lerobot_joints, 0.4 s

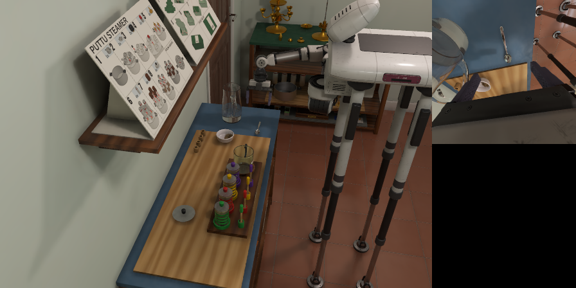R joints 102 104 -95 115 117 -77 98, 558 -253 941, 0 28 -96, -100 1 0, 109. Torso joints 648. Base. Camera 353 1681 2113, 18 -78 -60, -98 -21 -2
{"j1.pos": 102.0, "j2.pos": 104.2, "j3.pos": -95.0, "j4.pos": 114.8, "j5.pos": 117.2, "j6.pos": -76.8, "j7.pos": 98.1, "grip.pos": 99, "t1.pos": 647.6, "forward.pos": 0.0, "left.pos": 0.0, "turn_left.pos": 0.0}

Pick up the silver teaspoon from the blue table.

{"j1.pos": 100.9, "j2.pos": 98.3, "j3.pos": -104.5, "j4.pos": 113.9, "j5.pos": 108.2, "j6.pos": -70.8, "j7.pos": 96.8, "grip.pos": 99, "t1.pos": 647.4, "forward.pos": 0.1, "left.pos": 0.2, "turn_left.pos": 0.0}
